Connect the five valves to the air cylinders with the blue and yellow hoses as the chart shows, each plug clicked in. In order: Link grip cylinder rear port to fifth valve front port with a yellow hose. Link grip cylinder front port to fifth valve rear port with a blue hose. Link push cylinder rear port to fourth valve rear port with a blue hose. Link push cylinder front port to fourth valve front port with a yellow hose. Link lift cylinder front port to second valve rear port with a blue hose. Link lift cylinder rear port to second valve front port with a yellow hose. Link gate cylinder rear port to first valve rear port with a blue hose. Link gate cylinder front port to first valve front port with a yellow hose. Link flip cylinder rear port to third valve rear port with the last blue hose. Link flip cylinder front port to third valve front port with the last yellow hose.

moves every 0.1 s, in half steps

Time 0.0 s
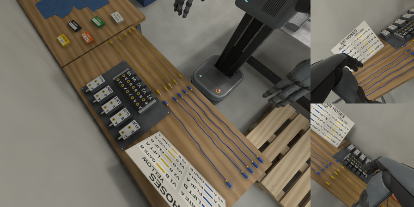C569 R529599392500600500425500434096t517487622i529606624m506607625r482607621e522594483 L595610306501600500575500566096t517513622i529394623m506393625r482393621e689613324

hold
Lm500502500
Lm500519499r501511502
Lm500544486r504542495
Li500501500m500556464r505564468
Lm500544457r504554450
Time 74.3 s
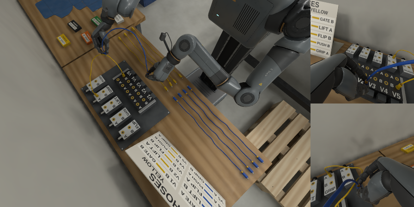C569 R422644374517575436403522501000t515536623i524557624m506545564r486543557e492613483 L482649345440574530528484595000t517465623i524443625m506455563r486457556e589649316

R430480419502472491500 L505500488
R434486418502476491500 L505502488
R449502414502482493500 L505502488
R468526413501486498500 L504500491
R491552424502492500500 L503500495
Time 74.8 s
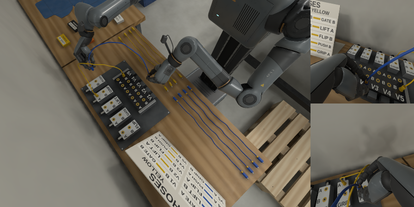C569 R409644352533574442406528483000t512537622i524557624m506545564r486543557e481615452 L483649342440574531528484595000t517465623i524443625m506455563r486457556e591650315

R509570438
R517570452
R519562460
R515546471
R511532479
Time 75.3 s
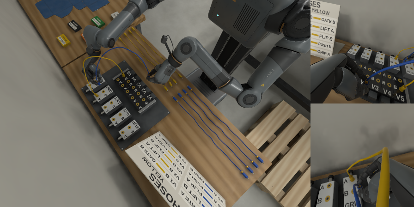C569 R413660341533575442406528483000t512537622i524557624m506545564r486543557e482622441 L483649342440574530528484595000t517465623i524443625m506455563r486457556e592650315

R504516491
R501508498
hold
hold
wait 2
R500498500
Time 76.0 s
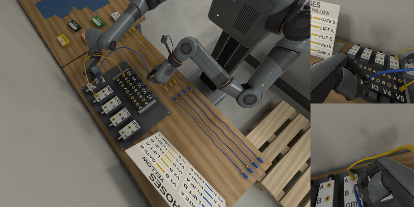C569 R413661340533575442406528483000t512537622i524557624m506545564r486543557e483623440 L483649342440574531528484595000t517465623i524443625m506455563r486457556e592650315

R501498498500500498500
R504502491500500494500
R506504482504500491500
R506506476507500488500
R506506476507500488500
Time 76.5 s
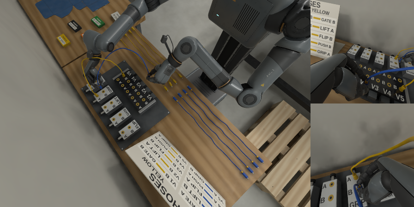C569 R414662337537574444408535484000t512537622i524557624m506545564r486543557e483622435 L483649342440574530528484595000t517465623i524443625m506455563r486457556e592650315

R506508482504500491500
R504508491503500495500
R501510498501500498500
R500510500
R500510500
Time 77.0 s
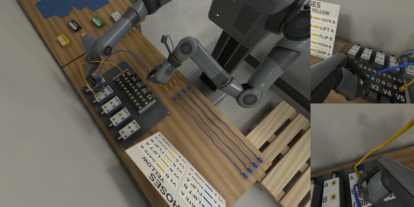C569 R415665334541573445409539485000t512537622i524557624m506545564r486543557e483621430 L483649342440574530528484595000t517465623i524443625m506455563r486457556e592650315

R500510500
R500508500
R502508500
R502510500
R500512500
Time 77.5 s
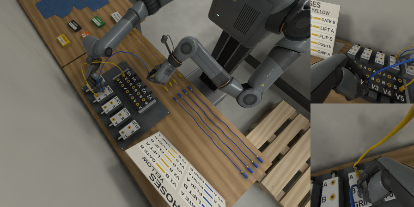C569 R415666334541573445409539485000t512537622i524557624m506545564r486543557e483621429 L483649342440574530528484595000t517465623i524443625m506455563r486457556e592650315

L500500498
hold
hold
hold
R500512502
R500514502
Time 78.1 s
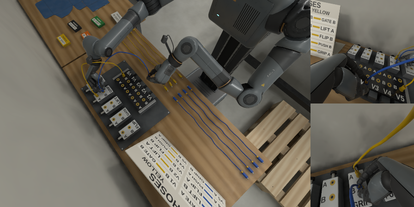C569 R415667334541573445409539485000t512537622i524557624m506545564r486543557e484622429 L484649342440574530528484595000t517465623i524443625m506455563r486457556e592650314

R499518502 Lt505480493i498522489
R499522502
R500522502
R500524502
R500526502
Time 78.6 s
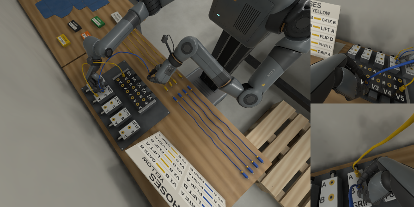C569 R415667334540573444409538484000t513536623i524556623m506545564r486543557e484622429 L484649342440574530529484595000t516465624i524444625m506455563r486457556e592650314

R500528502
R500530502
Ri499484494
R500528502i499484493
hold
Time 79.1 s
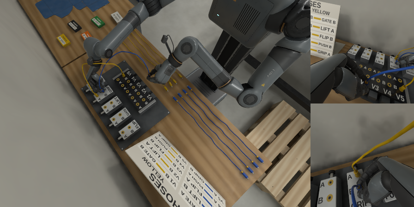C569 R414669334540573444409539484000t512535623i524554623m506545564r486543557e484622428 L484649342440574530528484595000t516465624i524444625m506455563r486457556e592650314

hold
R502512501
R502504501
R502500501
R502496501t505516495i499487494
R502496501t502505499i500496499
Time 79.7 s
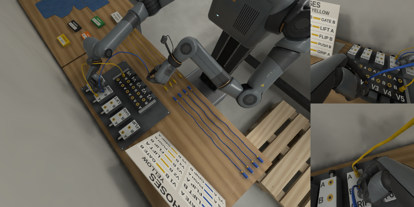C569 R415668334541573445409539485000t512536623i524555624m506545564r486543557e484622429 L483649342440574531528484595000t516465624i524444625m506455563r486457556e592650314

Rt500499500i500500499
Rt500498500i500501500
Rt501497500
Rt501497500i500501500
Rt501494500i500504500m500500502r500499501
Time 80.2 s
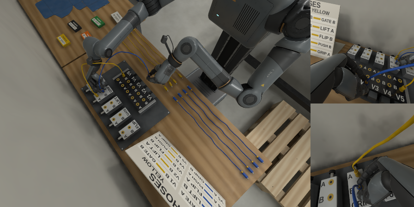C569 R415668334541573445409539485003t512532623i525559624m506545564r486543557e484622429 L483649342440574531528484595000t516465624i524444625m506455563r486457556e592650314

Rt503495500i501507500m500499505r500499505
Ri501507501m500498507
R500498500t503498501i500504501m500499508r500499505
R499496502t502499501m500500506r500499505
R495488512m500501504 L498500499
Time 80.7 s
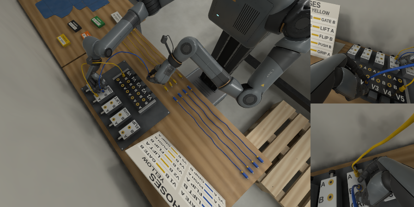C569 R415667335541573445409539485011t516527624i525565625m506544573r487541564e484622429 L483649342440574531528484595000t516465624i524444625m506455563r486457556e592650314

R491478523t501500500r500499504 L493498498500502500500
R486462534m500500501r500499502e489484532 L489496497500504500500
R480448544e487476536 L486496495500506500500
R476430551e487470538 L486496493500506500500
R475420558 L486496493500506500500
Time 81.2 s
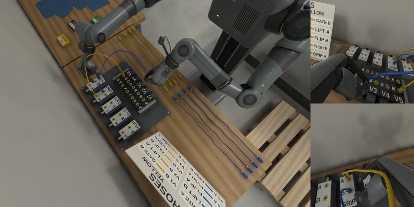C569 R410654346541573445409539485011t516527623i525565625m506544575r487540567e481617437 L480649341442574533532484593000t516465624i524444625m506455563r486457556e590648314

R480422569498500500500 L482494492500508500500e491486490
R485434580496498501500 L475492490500510500500e489482488
R497458594492498500500 L468492487500512500500
R510484605486498501500 L464490487502514500500
R518502611484498502500 L459490486501518498500
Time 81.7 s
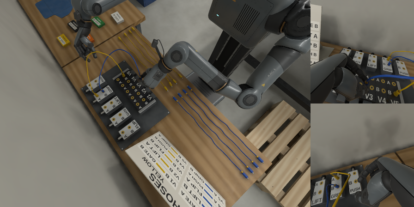C569 R409643370540570440409536482011t516527623i525565625m506544575r487540567e482614458 L472647338447575540542483589000t516465624i524444625m506455563r486457556e587644312

R520508611482498502500 L453486485501522498500
R522510610480498501500 L442486482501526498500
R522510610478496502500 L433484482501532498500
R521512608478496502500e555494587 L432482482501536498500
R523514608478498503500e555496577 L430482485502538500500
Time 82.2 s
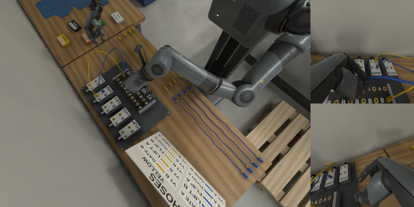C569 R414645398539559429408530474011t516527623i525565625m506544575r487540567e494615485 L456643334462576553565480574000t516465624i524444625m506455563r486457556e576634310

R525514607480498503500 L428496493504536499500
R524514603480498501500 L430514507503532497500
R519512584484498500500 L444544531501522498500
R514510563488498501500 L458568548500510500500
R509508543492498500500 L472574551
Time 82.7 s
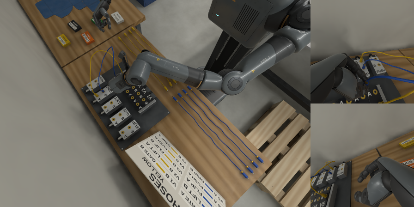C569 R419647420539549422408523469011t516527623i525565625m506544575r487540567e507618498 L441652340476575562578477558000t516465624i524444625m506455563r486457556e563625319

R508506531 L482566544498500500500
R507502519496500501500 L487550532
R505502513 L491536523
R502502508 L497518513
L499508504
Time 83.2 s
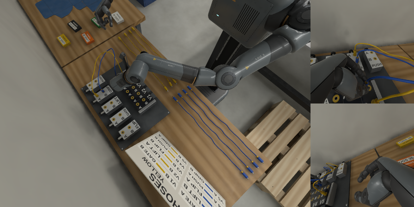C569 R420648424539547421408522468011t516527623i525565625m506544575r487540567e510620500 L438662346476576561578478558000t516465624i524444625m506455563r486457556e560628326

hold
hold
hold
hold
hold
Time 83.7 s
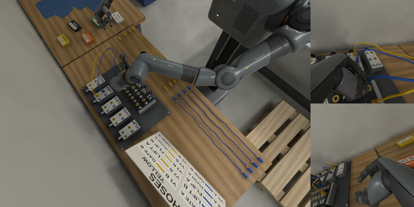C569 R420648424539547421408522468011t516527623i525565625m506544575r487540567e510620499 L438662346476576561578478558000t516465624i524444625m506455563r486457556e560628326

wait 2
Lt506479492
hold
L499502504
L491506515503500495500
L486512520504500493500
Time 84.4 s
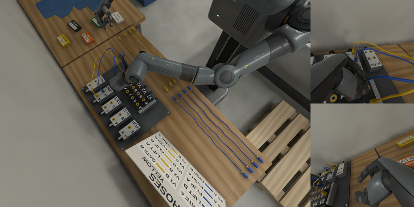C569 R420648423539547421408522468011t516527623i525565625m506544575r487540567e510620499 L437663348477575562578476558000t516465623i524444625m506455563r486457556e559627328

L488512518503500495500
L493514512501500496500
L497512505
L500510500500500500500
L501510498
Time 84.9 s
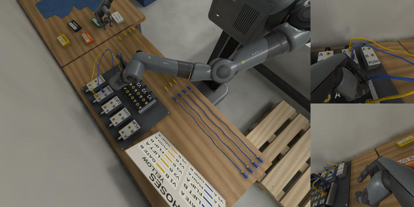C569 R420648424539547421408522468011t516527623i525565625m506544575r487540567e510620499 L435666350479575563577473558000t516465623i524444625m506455563r486457556e556625332

L500510500
L500508500
L500508500
L500510500
L502510501
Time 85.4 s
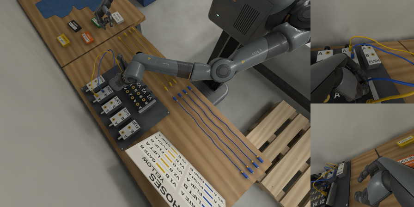C569 R421648424539547421408522468011t516527623i525565625m506544575r487540567e510620499 L435668350478575563577474558000t516466624i524444624m506455563r486457556e556625333

hold
hold
hold
L502508500
hold
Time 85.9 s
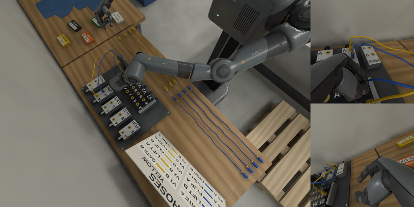C569 R421648424539547421408522468011t516527623i525565625m506544575r487540567e510620499 L435668350478575563577474558000t516466624i524444624m506455563r486457556e556625333

L500510500
L500514498
L500516500e498494499
L500518500e499494494
L501520498e499496496
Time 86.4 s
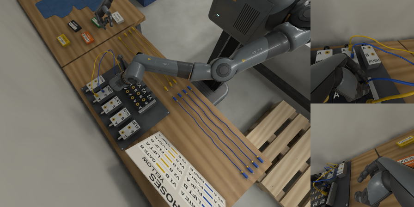C569 R421648424539547421408522468011t516527623i525565625m506544575r487540567e510620499 L435668350478575563577474558000t517467624i524445624m506455563r486457556e556624332

L501522498i499520491e500498500
L501524498e499500502
L501528498
L501528498
L500526500t502477492i499519491
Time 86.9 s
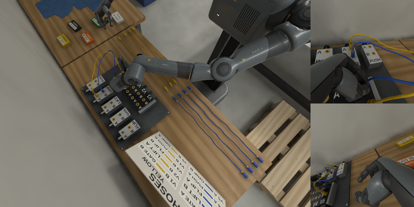C569 R421648424539547421408522468011t516527624i525565625m506544575r487540567e510620499 L435670349478575563577474558000t518467624i524445624m506455563r486457556e556623332

hold
hold
hold
L502522500
hold
